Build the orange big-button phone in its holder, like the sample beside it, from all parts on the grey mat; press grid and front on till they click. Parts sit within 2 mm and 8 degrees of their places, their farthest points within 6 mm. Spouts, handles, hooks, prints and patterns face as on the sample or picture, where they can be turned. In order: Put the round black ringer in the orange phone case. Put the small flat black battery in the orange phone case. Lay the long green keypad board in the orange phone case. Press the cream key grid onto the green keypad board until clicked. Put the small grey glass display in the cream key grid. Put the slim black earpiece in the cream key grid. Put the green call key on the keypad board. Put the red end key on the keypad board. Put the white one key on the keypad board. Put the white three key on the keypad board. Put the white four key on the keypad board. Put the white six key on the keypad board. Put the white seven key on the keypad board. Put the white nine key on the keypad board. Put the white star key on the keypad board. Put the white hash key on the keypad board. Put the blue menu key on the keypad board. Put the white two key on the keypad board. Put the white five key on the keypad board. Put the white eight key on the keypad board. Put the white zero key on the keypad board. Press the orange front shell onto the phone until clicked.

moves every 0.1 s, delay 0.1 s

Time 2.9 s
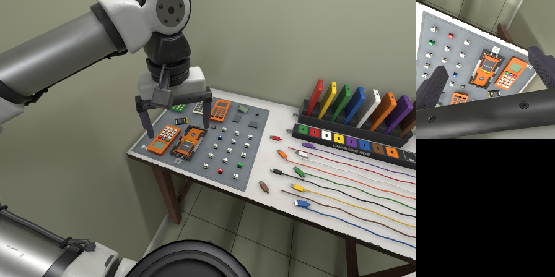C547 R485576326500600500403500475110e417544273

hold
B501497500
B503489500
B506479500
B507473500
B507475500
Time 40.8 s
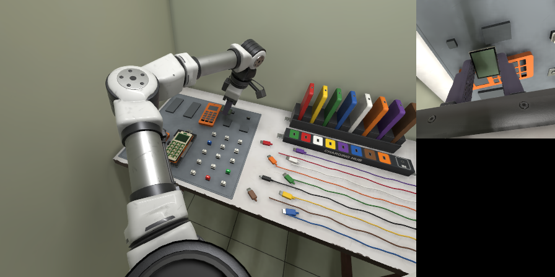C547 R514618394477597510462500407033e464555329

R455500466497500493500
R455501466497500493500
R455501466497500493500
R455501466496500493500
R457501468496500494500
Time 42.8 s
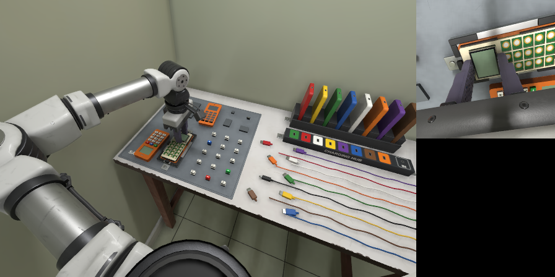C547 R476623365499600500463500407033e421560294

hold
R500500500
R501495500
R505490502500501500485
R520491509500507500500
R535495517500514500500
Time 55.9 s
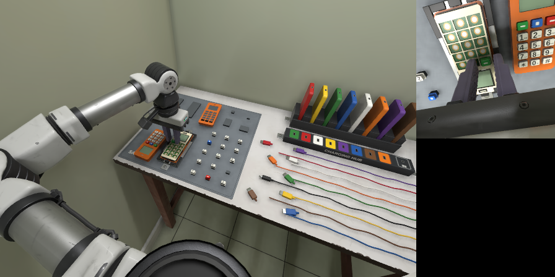C547 R470622360500600500407500538022e416567288

R525493472
R533497462
R537499458
R538500456
R538500457
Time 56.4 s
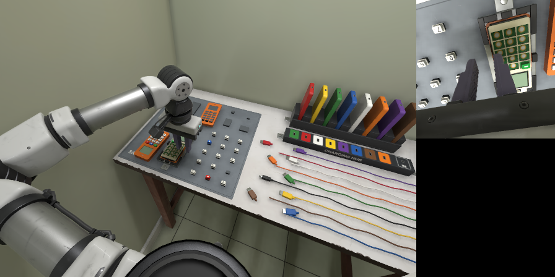C547 R480618348499600500407499538022e415564286

R535502460
R531506464
R522509476500501499500
R512511487
R504508496
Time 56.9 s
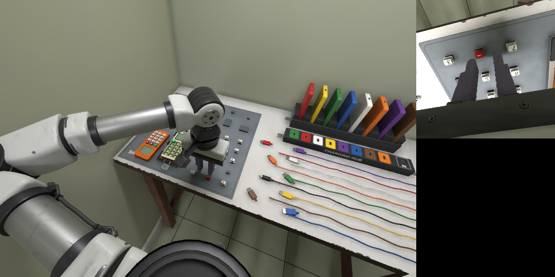C547 R498620328499600500407499538022e417562289

hold
R500500500
hold
hold
R500495499500500500540
R499489498500500500540
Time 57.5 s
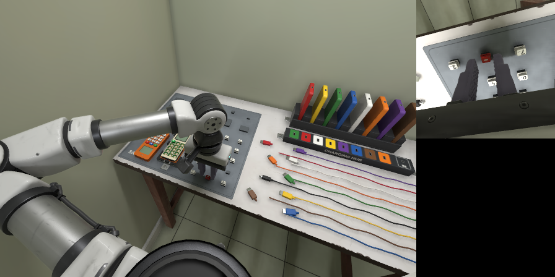C547 R499622326500600500408500538022e417564290

R497478495500500500540
R496469493500500500540
R496464491500500500540
R497465492500500500540
R498473494499500500540
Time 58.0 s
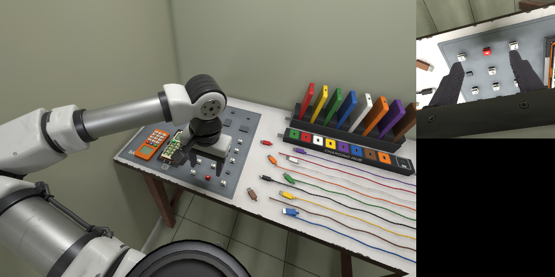C547 R498609323500600501408500538065e417558286

R498483496499500500538
R499492498
hold
hold
hold
R501505502
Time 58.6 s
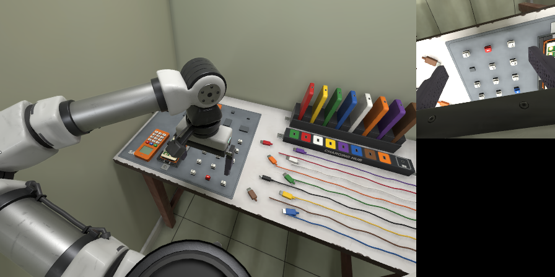C547 R497602322500600500408500538110e416555284

R501511504500500500460
R503522506500500500460
R504530508500499500460
R504535509
R503535509500500500460
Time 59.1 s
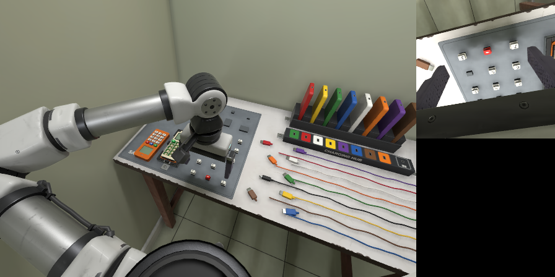C547 R499612325500600500407500538100e417558287

R502527506500500501460
R501517502500500500460
R501507500501500500460
R500503500501500500460
R500500500500500500471
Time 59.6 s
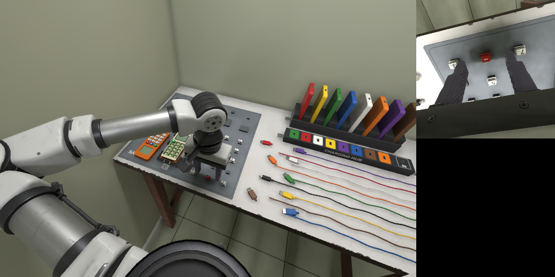C547 R499622327500600500407500538044e417564290

hold
hold
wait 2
R500495499500500500540
R499489498500500500540
R498478495500500500540
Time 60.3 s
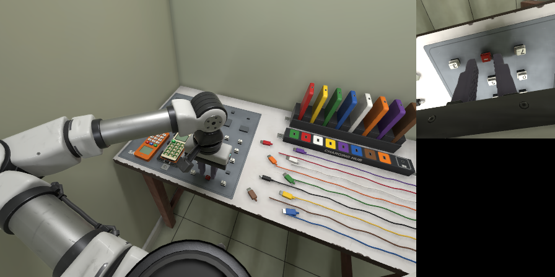C547 R499621326500600500407500538023e417563290

R497469493500500500540
R496464492500500500540
R496465492500500501540
R498473494500500500540
R499483496500500500533e501489495
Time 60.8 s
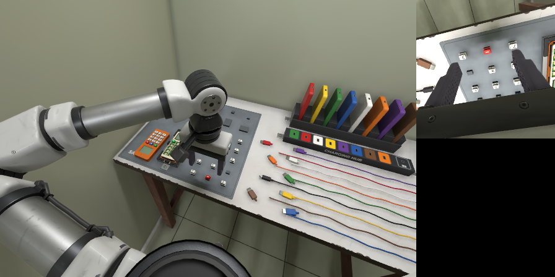C547 R498607323500600500407500538077e417557286

R499492498
hold
hold
hold
R501505502500500500460
R502511504500500500460
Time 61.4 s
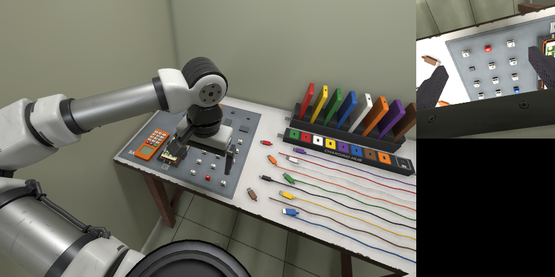C547 R498602322500600500407500538110e417554284

R503522508500500500460
R504531510
R504536509500499500460
R503535507500499500460
R501527504500500500460
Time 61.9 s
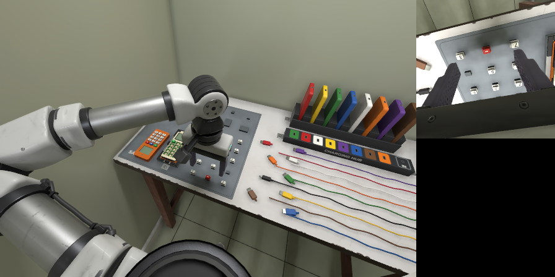C547 R499614326500600500407500537067e418559288

R500518502500500500470
R500508500
hold
hold
R500500500
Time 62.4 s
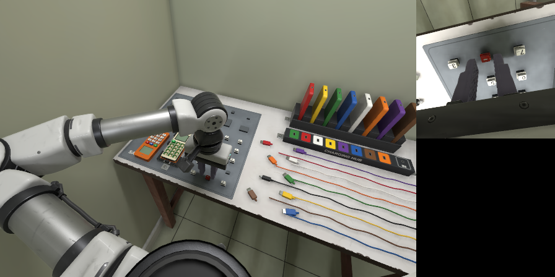C547 R499622327499600499407500537023e418563290

hold
R500498499500500500540
R500493498500500500540
R499483497500500500540
R497473494500500500540
R496466492500500500540
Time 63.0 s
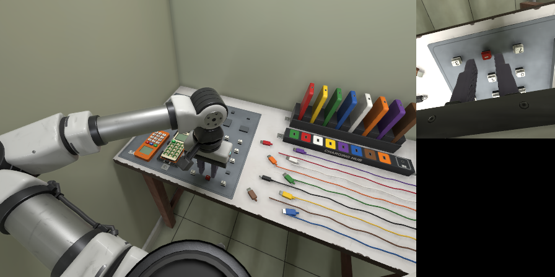C547 R499618326500600499407500537032e417562289

R496463492500500500540
R497468493500500500540
R498478495500500500540
R499488497500500500527
hold
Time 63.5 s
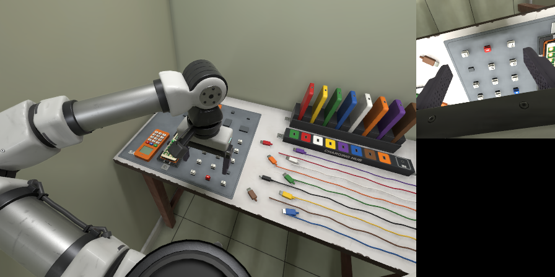C547 R498603322500600500407500537104e417555285

hold
hold
R501505502500500500460
R501511504500500500460
R503522507500500500460
R504531509
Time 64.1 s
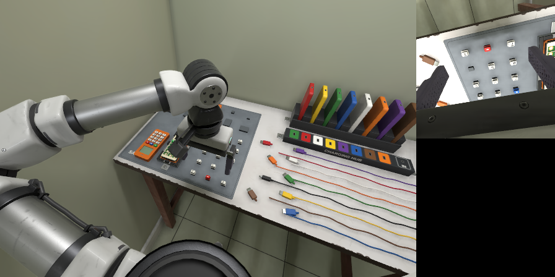C547 R498604323500600500407500537110e417555285

R504536509e502513510
R503536507500501500500e502512508
R502528504
R501518502
R500507501500500500460
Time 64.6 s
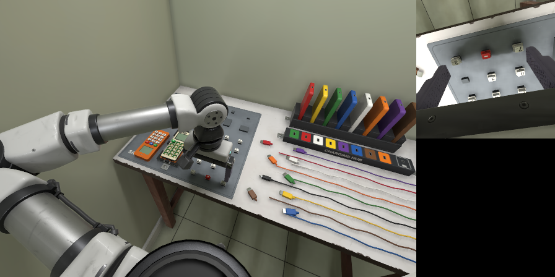C547 R501618326499600499408500538097e419559290

R500502500500500500460
R500500500500500500460
R500500500500500500460
hold
hold
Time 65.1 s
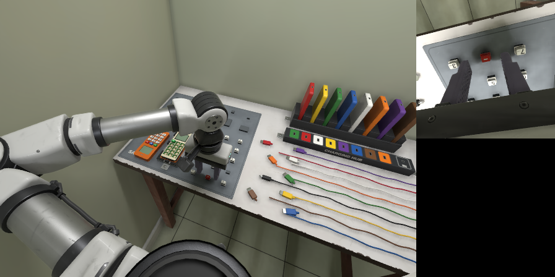C547 R501620326499600499408500538034e419560290

hold
R500495499500500500540
R499489497500500500540
R498478495500500500540
R497469493500500500540
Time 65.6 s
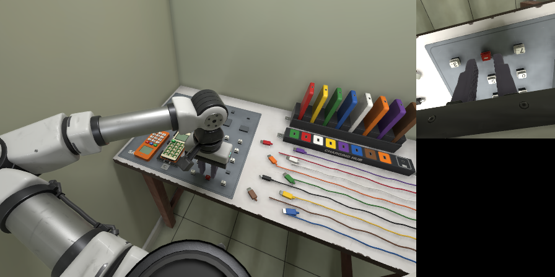C547 R501619326499600499408500538023e419559289

R496463492500500500540
R496464492500500500540
R497473494500500500540
R499483496500500500540
R500493498500500500540
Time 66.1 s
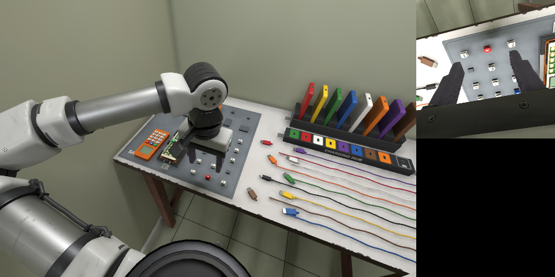C547 R499602322500600500408500538063e418552285

R500498499500500500540
R500500500500500500540
R500500500500500500530
hold
hold
